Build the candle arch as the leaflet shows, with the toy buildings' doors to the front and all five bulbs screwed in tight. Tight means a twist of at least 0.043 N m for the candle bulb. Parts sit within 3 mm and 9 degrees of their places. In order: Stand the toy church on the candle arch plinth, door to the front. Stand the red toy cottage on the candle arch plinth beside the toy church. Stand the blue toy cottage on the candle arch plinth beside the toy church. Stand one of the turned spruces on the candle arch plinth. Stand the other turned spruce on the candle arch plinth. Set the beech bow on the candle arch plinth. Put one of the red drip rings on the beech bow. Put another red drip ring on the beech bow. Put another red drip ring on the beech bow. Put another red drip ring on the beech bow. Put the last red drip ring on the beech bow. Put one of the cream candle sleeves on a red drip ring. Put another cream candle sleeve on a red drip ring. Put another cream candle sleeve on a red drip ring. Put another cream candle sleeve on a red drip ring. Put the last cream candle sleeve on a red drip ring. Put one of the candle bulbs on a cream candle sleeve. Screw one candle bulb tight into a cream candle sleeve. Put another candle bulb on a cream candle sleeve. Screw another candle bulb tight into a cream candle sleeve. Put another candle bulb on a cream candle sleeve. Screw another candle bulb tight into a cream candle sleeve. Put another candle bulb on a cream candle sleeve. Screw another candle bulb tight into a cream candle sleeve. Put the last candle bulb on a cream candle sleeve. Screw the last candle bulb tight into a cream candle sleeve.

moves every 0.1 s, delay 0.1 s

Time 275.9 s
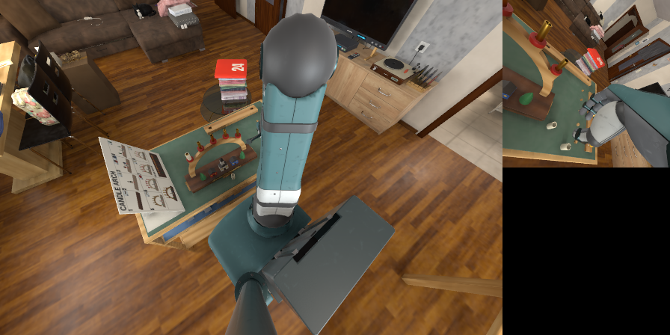C561 R515661376517599503480500598027t515526624i524568625m506568625e515532302

R500476500e500477499
R500472500e500476494
R500475500e500477496
R500478500e500479500
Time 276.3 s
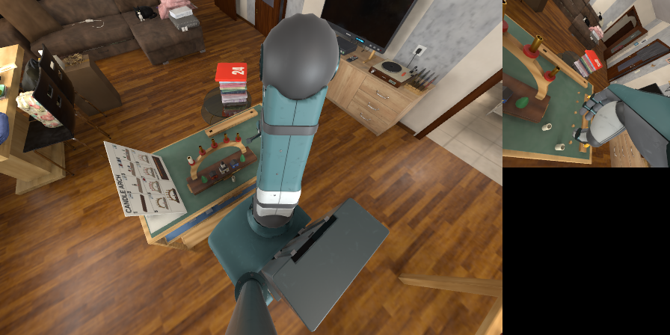C561 R515659376517599503480500598027t515526624i524568625m506568625e515533301

R500479501e500479501
R500479500e500478501
R500482499e500479504
R500488500e500484508
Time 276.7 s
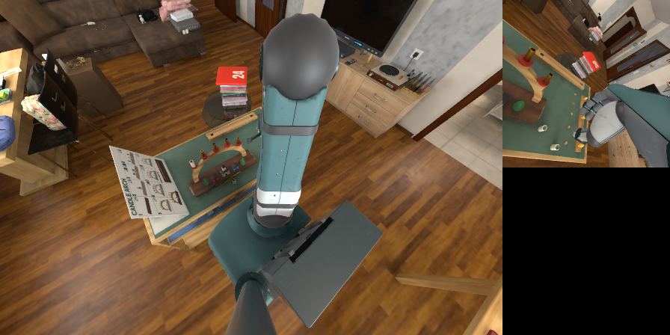C561 R515660376517599503480500598027t515526624i524568625m506568625e515533301

hold
hold
hold
hold
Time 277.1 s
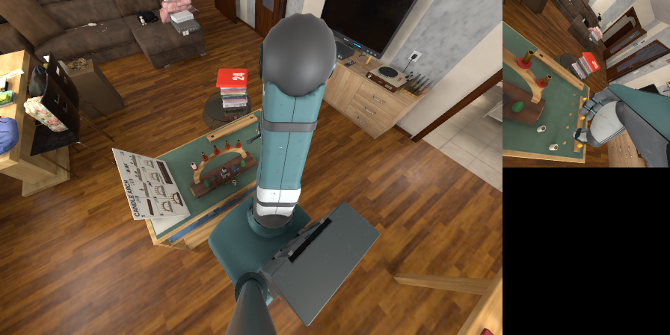C561 R515662376517599503480500598027t515526624i524568625m506568625e515533303

hold
B500500501
B499500506
B499500515
B498500524
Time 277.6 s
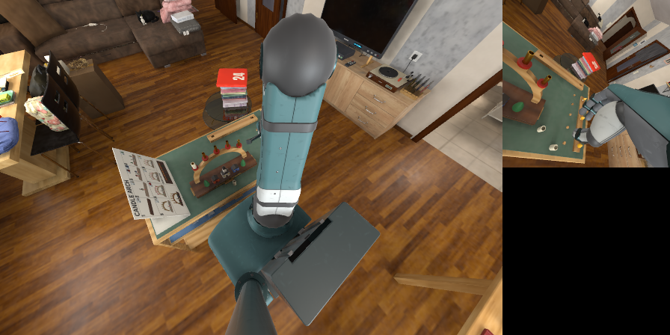C561 R515661376517599503480500598027t515526624i524568625m506568625e515532303

B498500532
B497500540
R500500499 B496500548
B495500555
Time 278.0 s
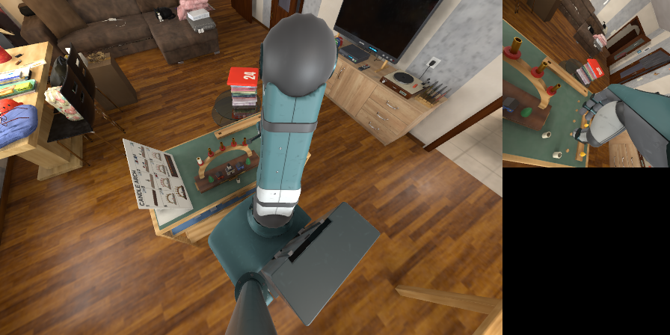C561 R515661376517599503480500598027t515526624i524568625m506568625e515533303

B495500561
R499500500 B494500567
B494500572
B493500577
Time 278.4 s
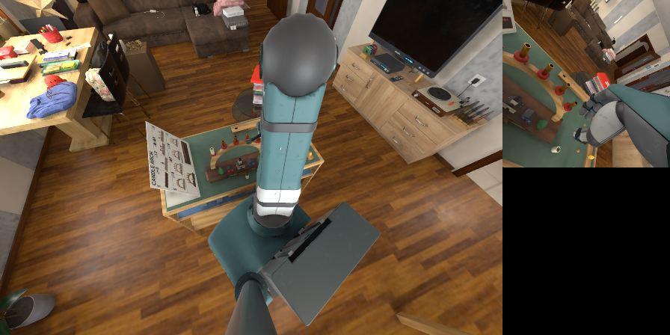C561 R515661376517599503480500598027t515526624i524568625m506568625e515533303

B493500581
B493499585
B493499587
B493499588
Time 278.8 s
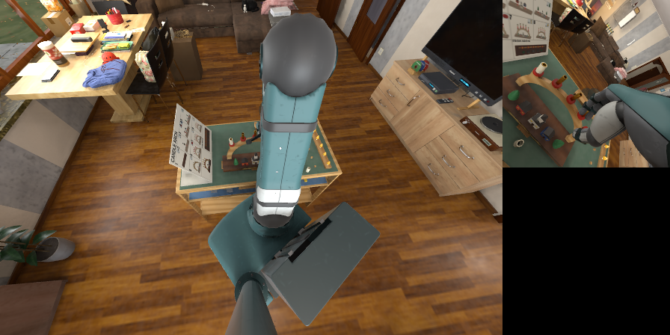C561 R515661376517599503480500598027t515526624i524568625m506568625e515532303

B493499587
B492499588
B492499587
B493499585
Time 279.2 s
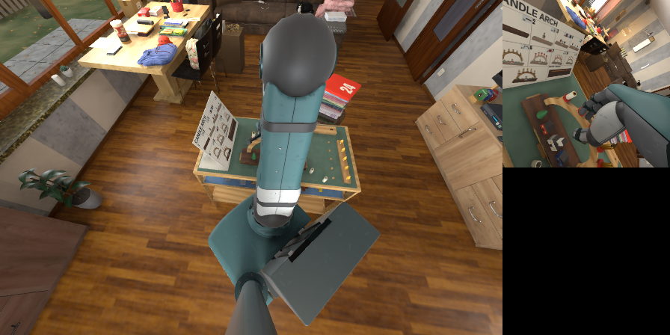C561 R515662376517599503480500598027t515526624i524568625m506568625e515532303

B493499582
B493499579
B494500573
B495500568
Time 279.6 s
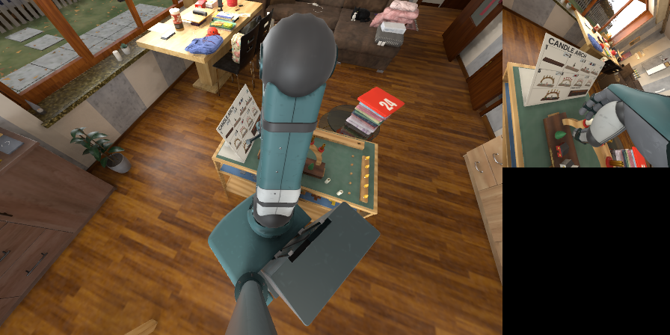C561 R515662376517599503480500598027t515526624i524568625m506568625e515532303

B495500563
B495500557
B496500550
R500499500 B496500542
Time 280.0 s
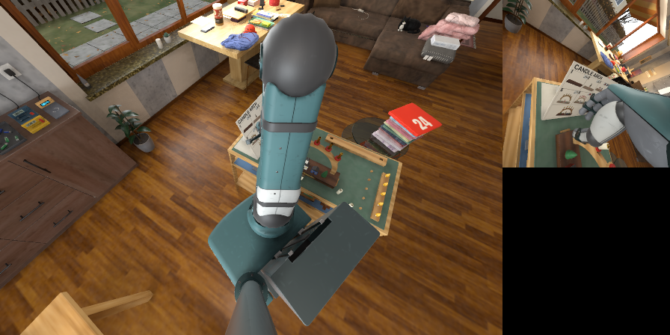C561 R515662376517599503480500598027t515526624i524568625m506568625e515532303

B497500535
B498500527
R501500500 B499500518
B499500509
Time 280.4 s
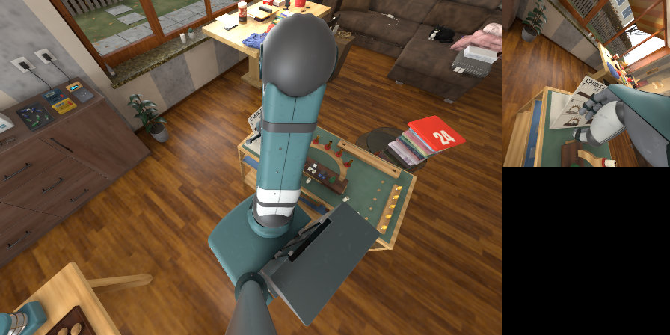C561 R515661376517599503480500598027t515526624i524568625m506568625e515532303

B502500504
B510500505
B520500510
B530500517
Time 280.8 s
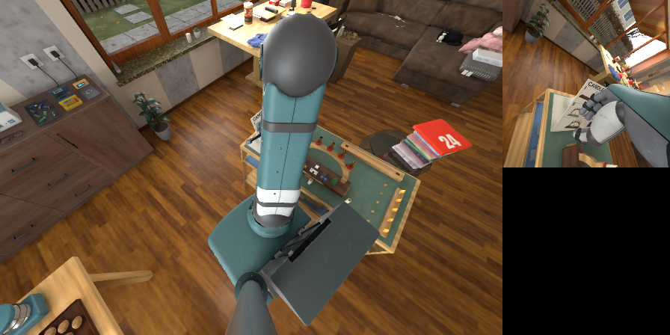C561 R515661376517599503480500598027t515526624i524568625m506568625e514532303

B539501523
B548501528
B556501531
B562502535
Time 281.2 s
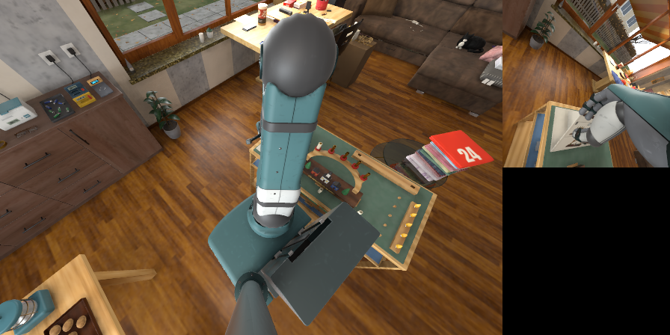C561 R515661376517599503480500598027t515526624i524568625m506568625e514532303

B567502539
R499500500 B570503540
B572503541
B573503542
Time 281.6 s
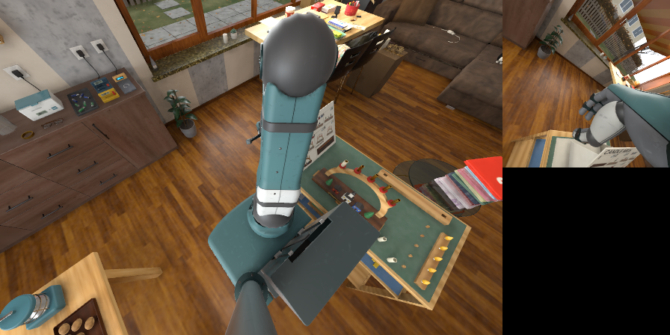C561 R515661376517599503480500598027t515526624i524568625m506568625e515532303

B572503539
B569502538
B566502536
B560502534
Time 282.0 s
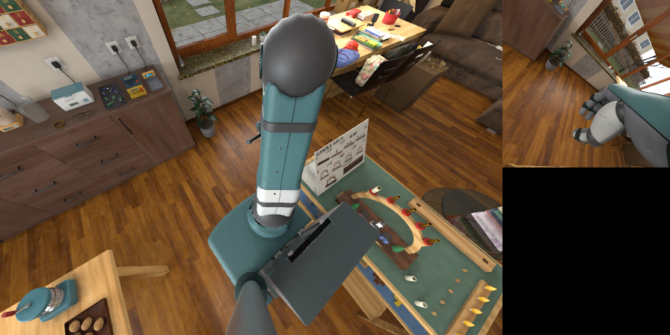C561 R515661376517599503480500598027t515526624i524568625m506568625e515532302

B553502532
B546501526
B538501520
B528501515
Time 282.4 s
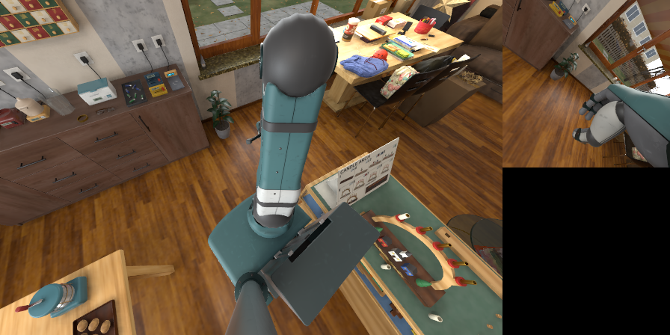C561 R515661376517599503480500598027t515526624i524568625m506568625e515532302

R501500499 B517501510
R502499498 B507500503
B503500499
B504500495
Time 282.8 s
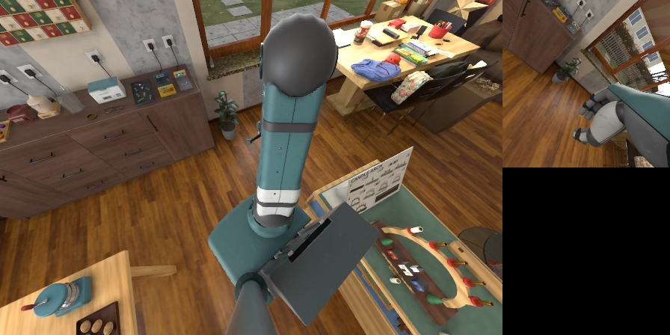C561 R516661376517599503480500598027t515526624i524568625m506568625e515532302

B508500492
B512500487
B516500483
B520500479
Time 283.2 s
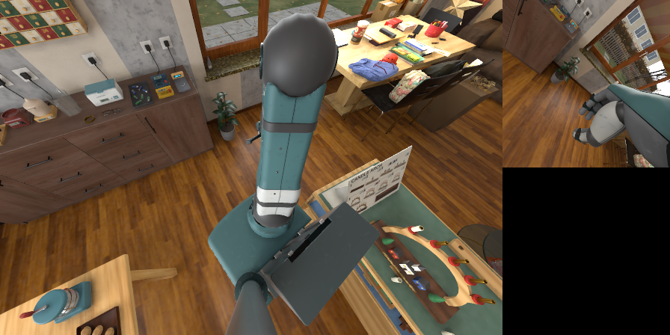C561 R515661376517599503480500598027t515526624i524568625m506568625e515532303

B523500476
R500500501 B527500471
B530499467
B534499464
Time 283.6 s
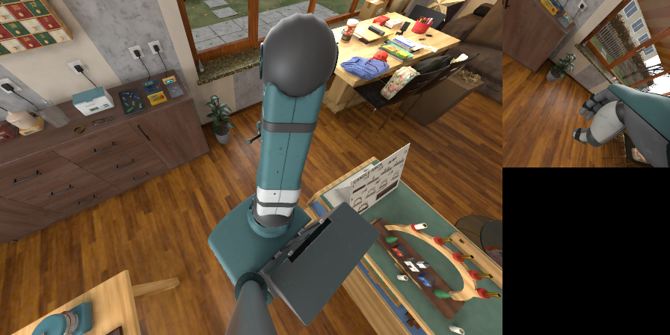C561 R515661376517599503480500598027t515526624i524568625m506568625e515532303

B537499462
B540499459
B543498454
B547498450
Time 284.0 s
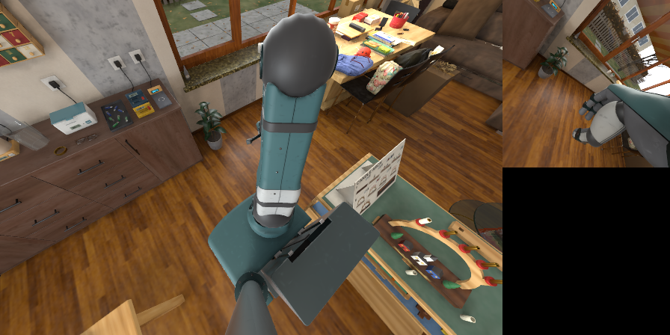C561 R516661376517599503480500598027t515526624i524568625m506568625e515532303

R501501501 B550498448
B552497446
B555497442
B558497440
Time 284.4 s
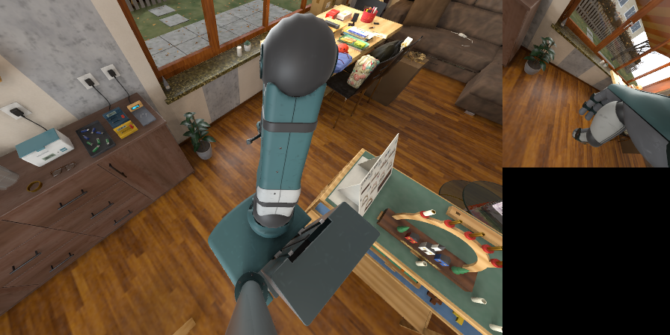C561 R516661376517599503480500598027t515526624i524568625m506568625e515533303

B561497438
B563496435
B565496433
B567495431
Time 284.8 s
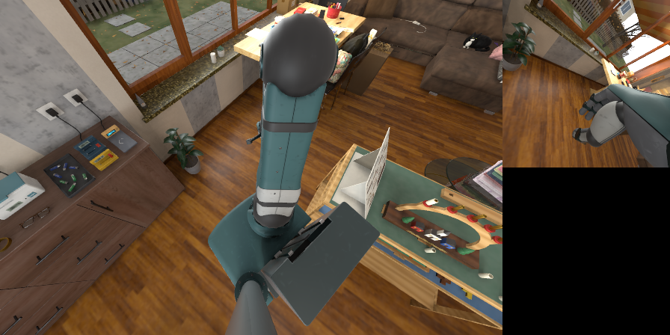C561 R516661376517599503480500598027t515526624i524568625m506568625e515533303

B569495429
B571495428
B573495427
B575494424
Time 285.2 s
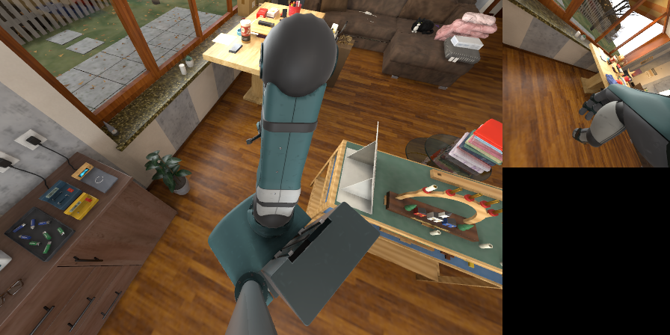C561 R516661376517599503480500598027t515526624i524568625m506568625e515533303

B576494423
R501500501 B577494423
B578494422
B579494420
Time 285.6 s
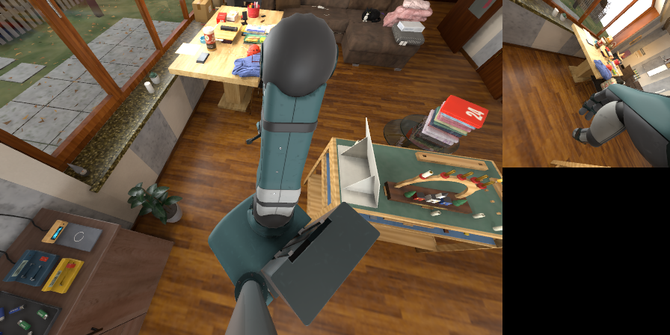C561 R516661376517598503480500598027t515526624i524568625m506568625e515532303

B579494420
B580493419
B581493418
B581493419
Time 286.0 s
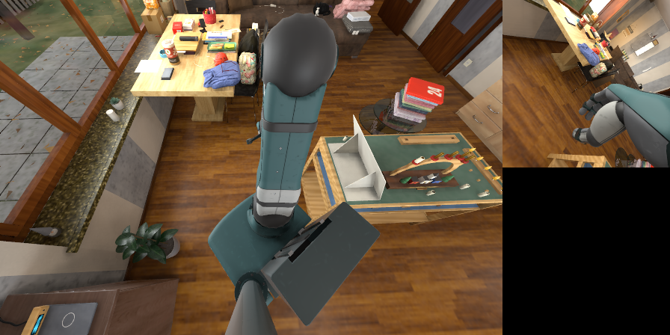C561 R516661376517598503480500598027t515526624i524568625m506568625e515532303

B581493419
B581493419
B580493420
B580493420
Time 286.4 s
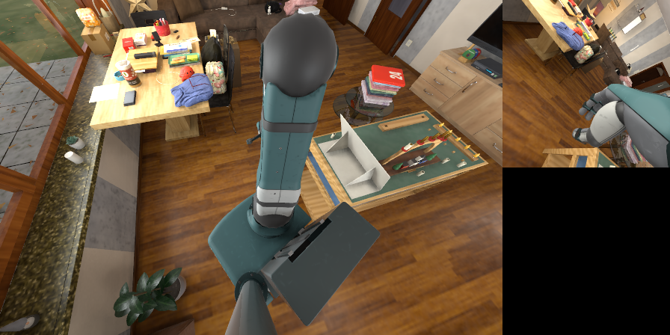C561 R516661376517598503480500598027t515526624i524568625m506568625e515532303

B579493420
B578494422
B578494423
B577494424
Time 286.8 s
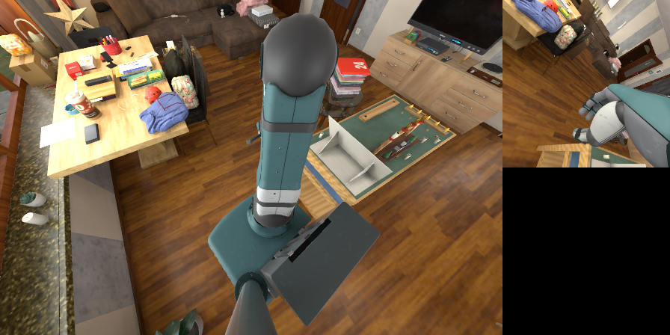C561 R516661376517598503480500598027t515526624i524568625m506568625e515532303

B575494426
B573495428
B572495430
B571495430
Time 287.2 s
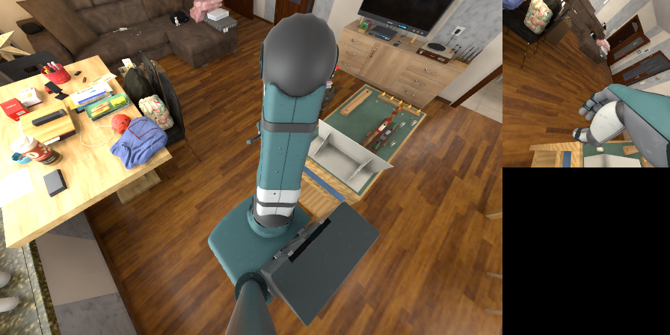C561 R516661376517598503480500598027t515526624i524568625m506568625e515532303

B569495433
B566496436
B564496438
B562496439
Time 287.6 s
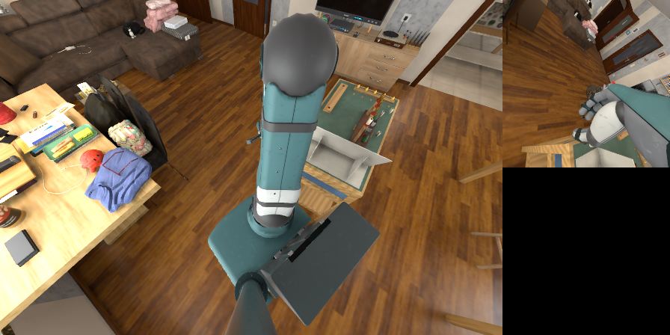C561 R516661376517598503480500598027t515526624i524568625m506568625e515532302

R500500500 B560496441
B557497445
B555497448
B552498451
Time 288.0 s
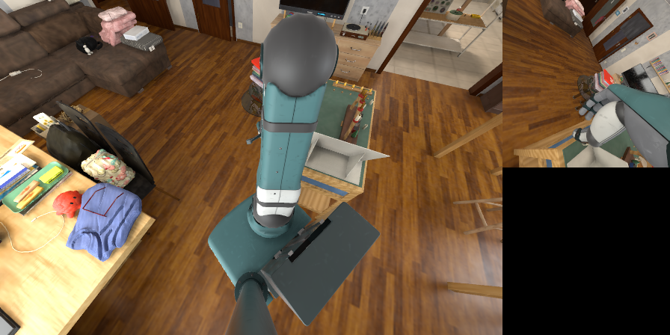C561 R516661376517599503480500598027t515526624i524568625m506568625e515532302

B549498454
B546498456
B543498458
B539499462
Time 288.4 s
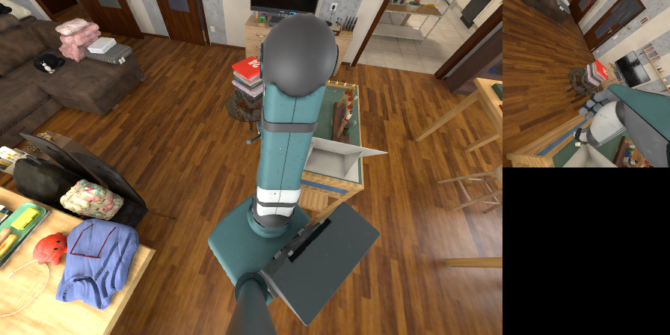C561 R516661376517599503480500598027t515526624i524568625m506568625e515532303

R500500500 B536499466
B533499468
B530499471
B527500476
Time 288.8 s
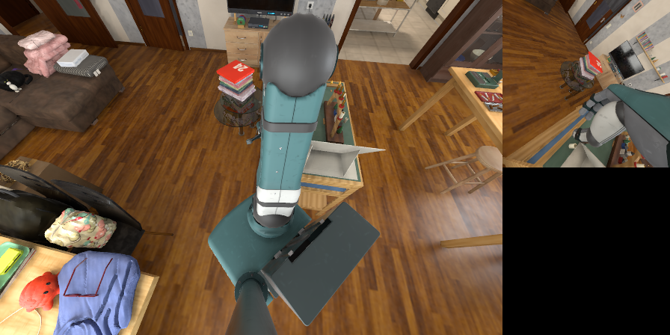C561 R516661376517599503480500598027t515526624i524568625m506568625e515532303

B523500479
B519500482
B516500483
R500500499 B513500487
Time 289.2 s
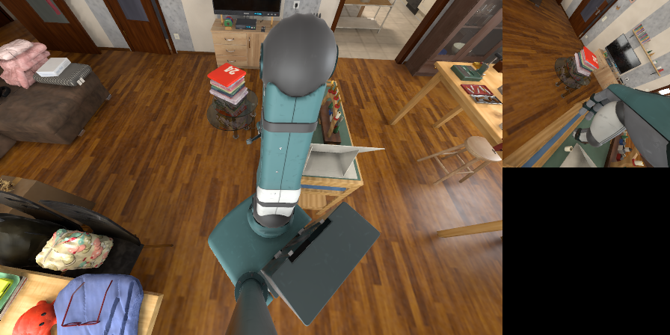C561 R516661376517599503480500598027t515526624i524568625m506568625e515532302

B509500490
B505500493
hold
hold
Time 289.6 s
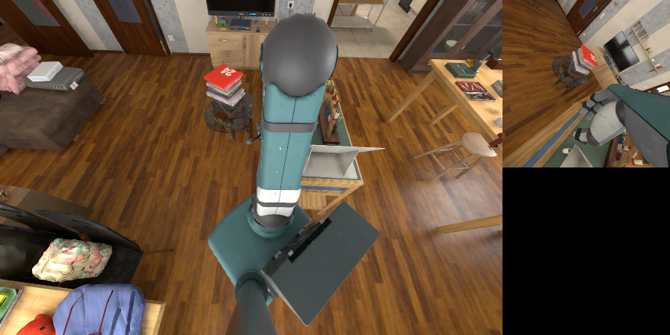C561 R516662376517599503480500598027t515526624i524568625m506568625e515532302

hold
hold
R506510503500501500500 B500500500
R514520506500503499500
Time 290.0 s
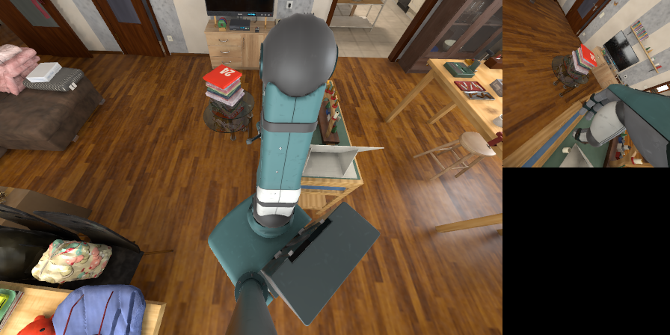C561 R515661376517599503480500598027t515526624i524568625m506568625e515532303

R521531510500505499500
R525536512500505499500
R529541512500506498500
R530542512501506498500
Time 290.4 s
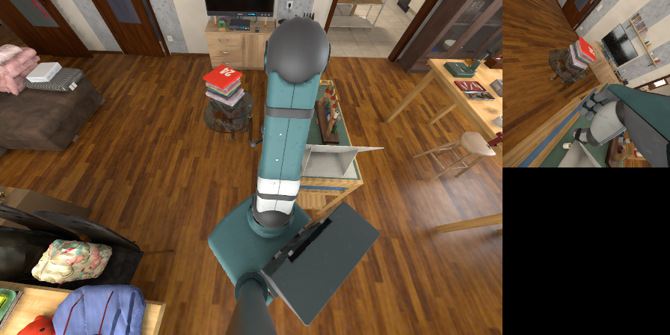C561 R523673379518598502486501599027t515526624i524568625m506568625e518538317

R531543512501506498500
R531543513501505498500
R531543513501505498500
R531543513501505498500
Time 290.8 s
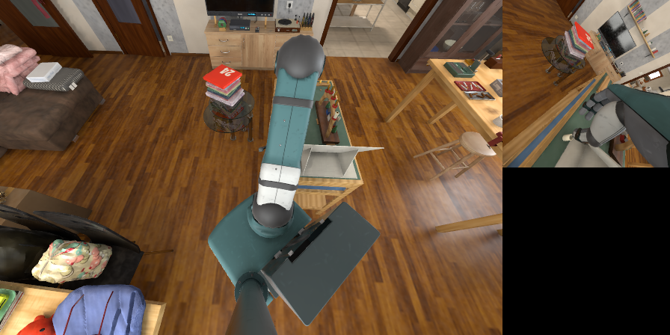C561 R535690384520598501494500600027t515526624i524568625m506568625e526552335

R529540511500504498500
R526536510500504498500
R522530509
R518526507501503499500
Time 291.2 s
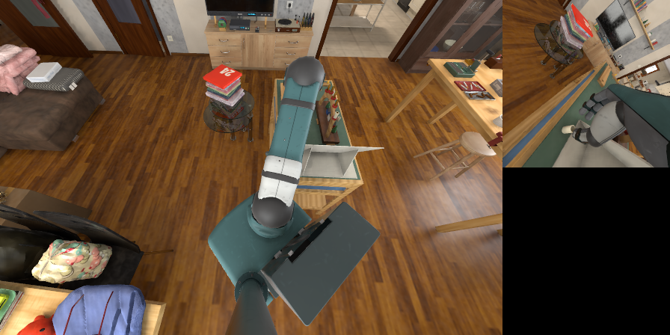C561 R546707389522598500500500600027t515526624i524568625m506568625e534567346

R514519506
R511514504500501499500
R506507502
hold
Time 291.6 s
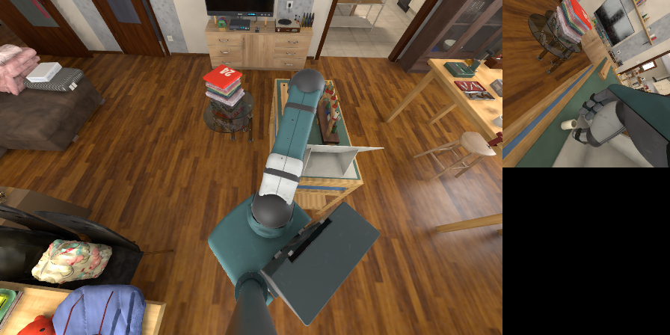C561 R552715392523597499503500600027t515526624i524568625m506568625e539576350

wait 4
R500500500
hold
hold
R504510505500501500500
R507519509
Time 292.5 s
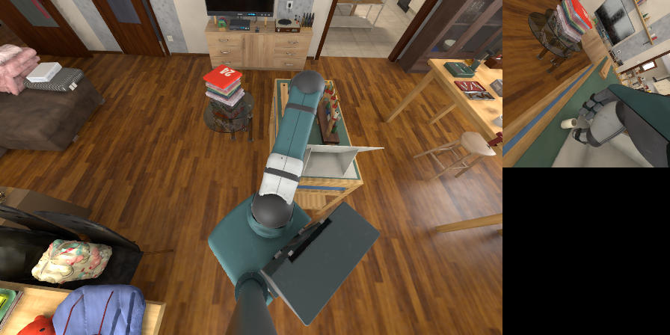C561 R553716392523597499503500600027t515526624i524568625m506568625e539577350

R507524509500501500500
R505522507
R502519503
R501516501
